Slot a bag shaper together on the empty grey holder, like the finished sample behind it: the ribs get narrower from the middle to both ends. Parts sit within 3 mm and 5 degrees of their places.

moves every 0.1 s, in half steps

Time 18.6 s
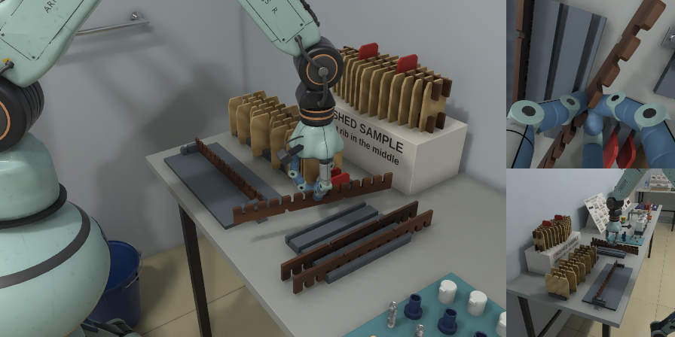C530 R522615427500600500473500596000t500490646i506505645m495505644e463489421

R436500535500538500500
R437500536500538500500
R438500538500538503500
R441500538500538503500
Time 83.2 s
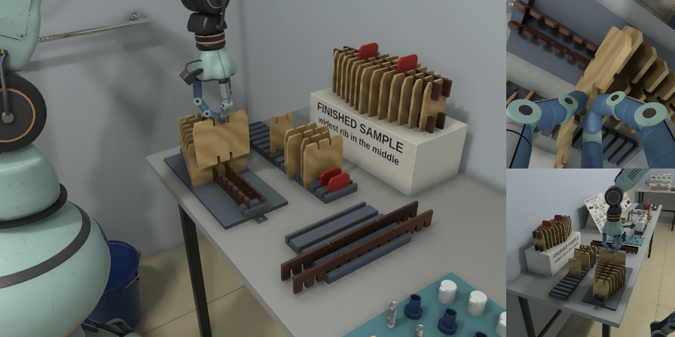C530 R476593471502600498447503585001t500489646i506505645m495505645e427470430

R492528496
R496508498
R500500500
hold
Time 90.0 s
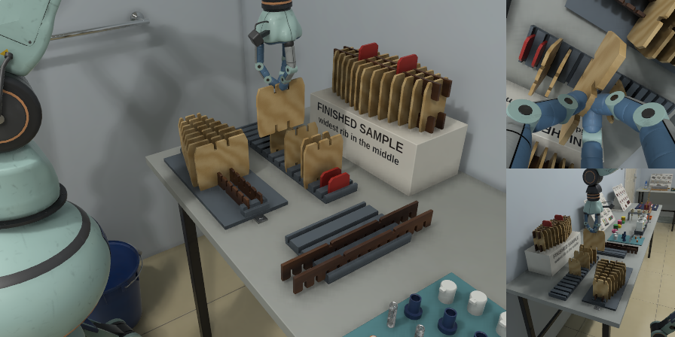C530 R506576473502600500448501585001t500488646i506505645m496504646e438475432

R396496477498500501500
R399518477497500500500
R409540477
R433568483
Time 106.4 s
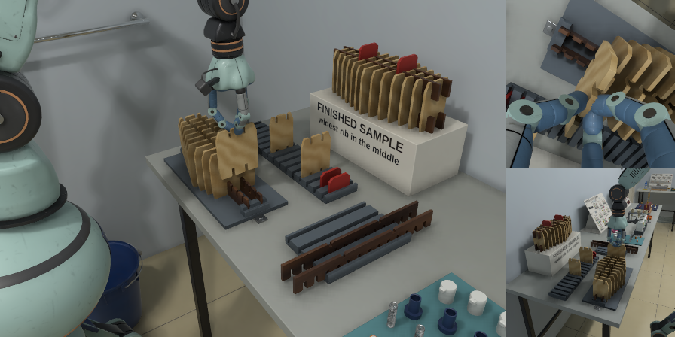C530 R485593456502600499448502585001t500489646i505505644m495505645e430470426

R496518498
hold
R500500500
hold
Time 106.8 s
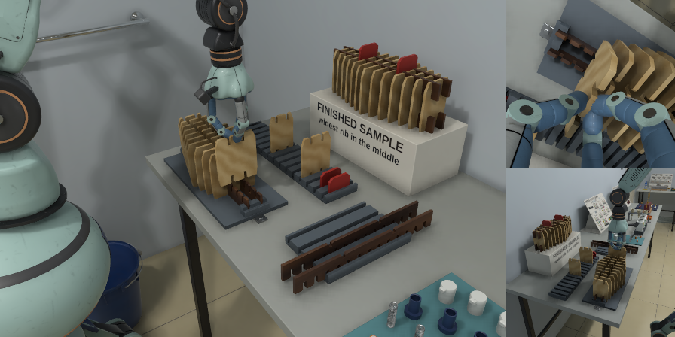C530 R484597455502600498448502585001t500489646i505505644m495505645e431471427

R500508500
R500522500498498501500
R500530500
R501528502
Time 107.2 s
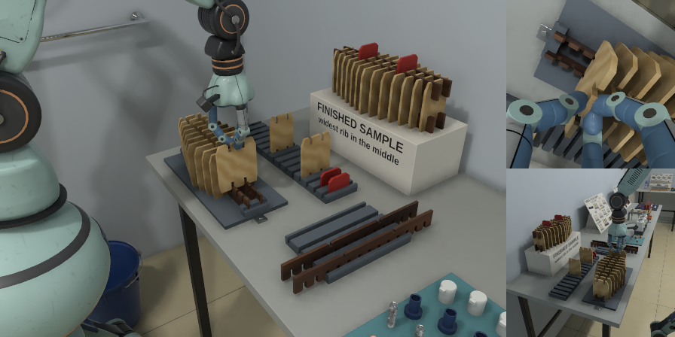C530 R484601455501600498447503585001t500489646i505505644m495505645e434472429

R500524500
R500522500
R500520500
R500514500501500502500
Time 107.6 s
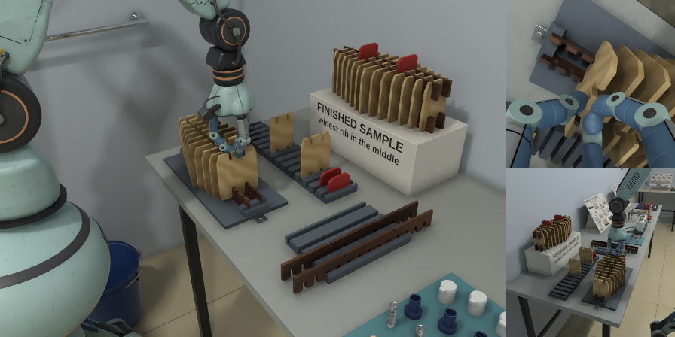C530 R484607455501600498447503585001t500489646i505505644m495505645e437474431

R500508497
hold
R500500500
hold
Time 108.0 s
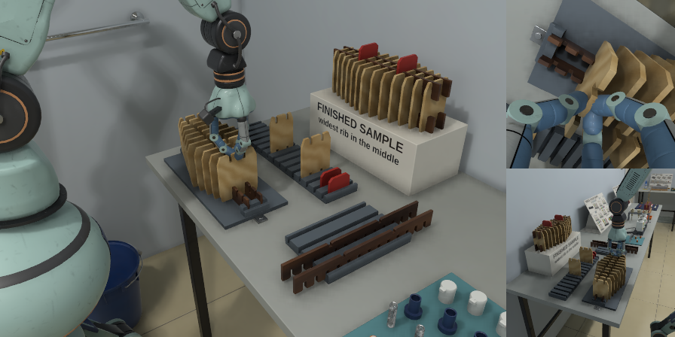C530 R485607455501600498447502585001t500489646i505505644m495505645e438475431

hold
Rt500519489i482487485m519486484
Rt500509495i492493494m509493493
Rt500499499i504500500m496500500
Rt500495500i509503502m491503501
Rt500495500
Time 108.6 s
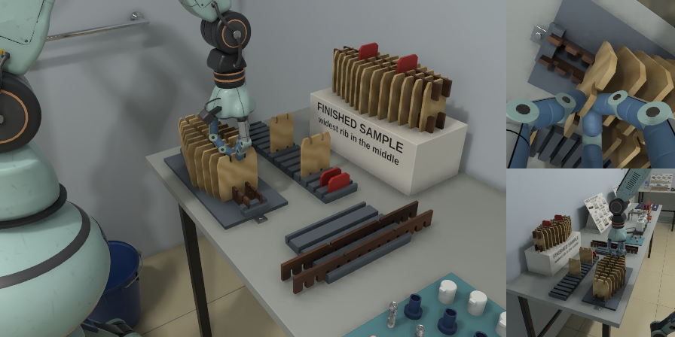C530 R485607455501600498447502585008t500486646i509506645m492506645e438475431

Ri507502502m493502501
R500486500i503501501m497501501
R501460502t500501500i501500500
R523454511t500501500
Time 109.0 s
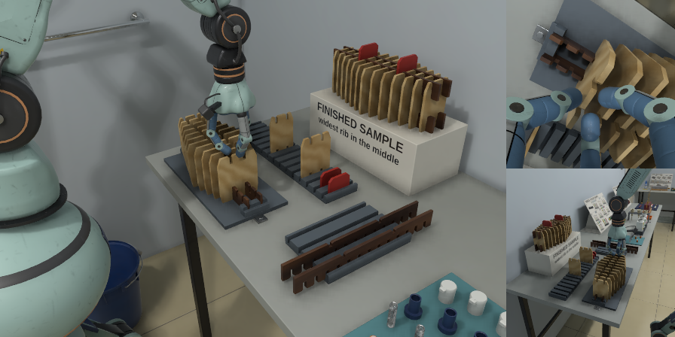C530 R485603455501600498447502585018t500483646i515508646m485508646e436473430

R555472524
R580492535
R591504540503502500500
R590506541
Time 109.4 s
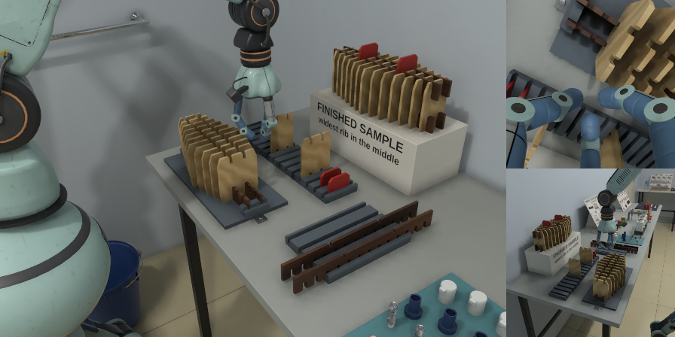C530 R500600462500600499447501585017t500484646i515508646m485508647e443478433

R590506541
R590506541
R588508539
R578508535502500499500
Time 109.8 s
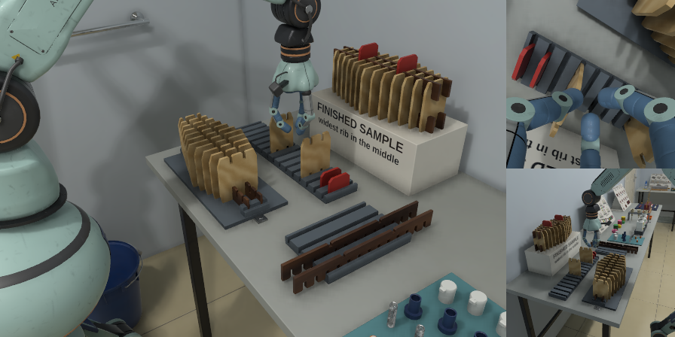C530 R519601471500600499448501585017t500484646i515508646m485508647e455489438

R559506526
R536502516
R515500507
hold
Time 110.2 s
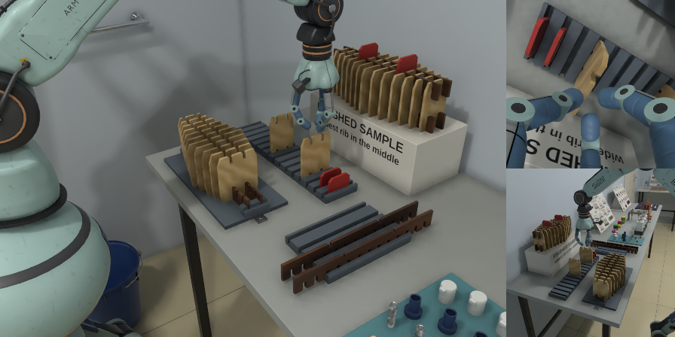C530 R528602474500600500448500585017t500484646i515508646m485508647e461496440

hold
R500514500
R500528500
R500532500
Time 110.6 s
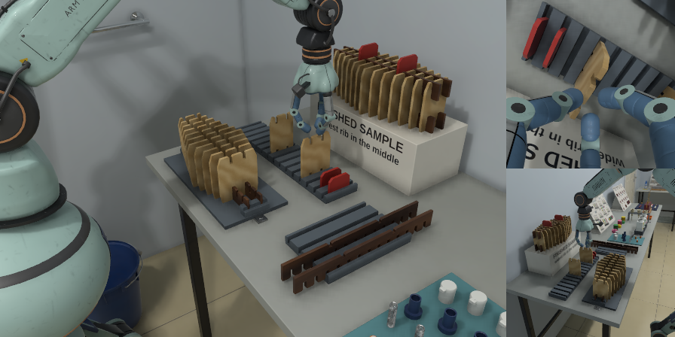C530 R528605474500600500448500585017t500484646i515508646m485508647e462497441

R500528500
R500516500
hold
hold
R499500498t500505500i496498500m505498500
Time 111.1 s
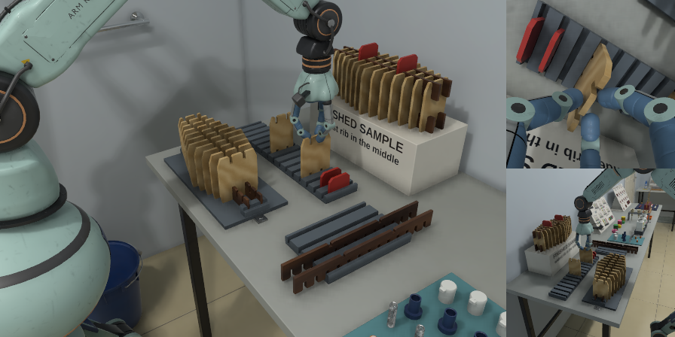C530 R528608474501600500448500585017t500484646i515508646m485508647e463498442

hold
Rt500505500i496498500m505497500
Rt500499500i500501500m505497500
Rt500499500m505496500
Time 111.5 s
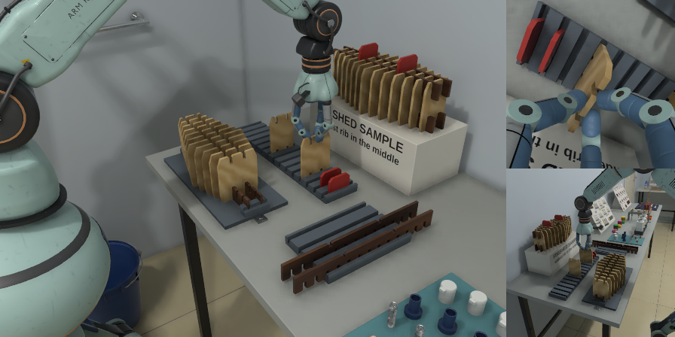C530 R528608474501600500448500585010t500487647i512507647m489507647e463498441

Ri501500500m506496499
Rt500510496i490494495m509494494
Rt500518491i481488488m516489487
R500496500t500524486i476486482m521485481
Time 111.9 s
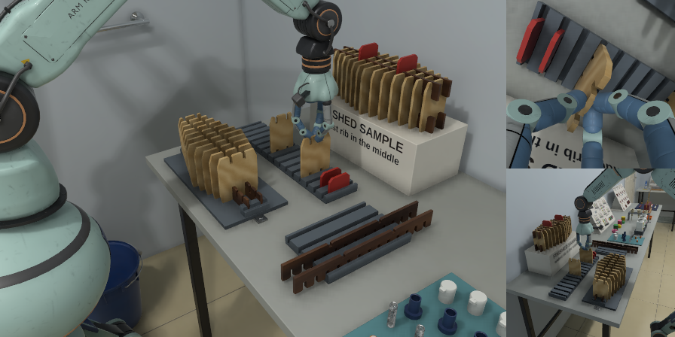C530 R528608474501600500448500585003t500488647i507505645m495505646e463498441

R497470500
R493440498i479487484
R483416490m519484483
R473406483
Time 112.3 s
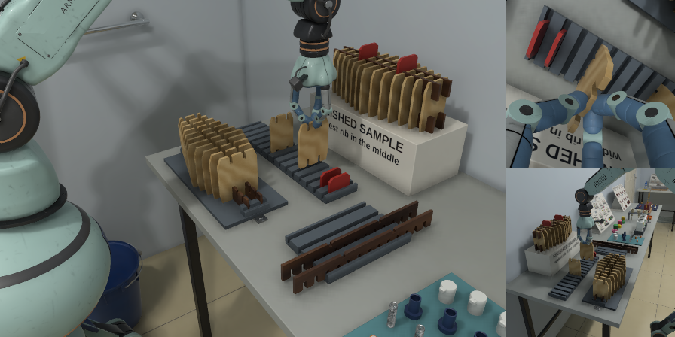C530 R526597473501600500448500585001t500489646i506505644m496505645e458492439

R463404477499500498500
R455410473t500521487m522485481
R441430464
R427452454498500501500
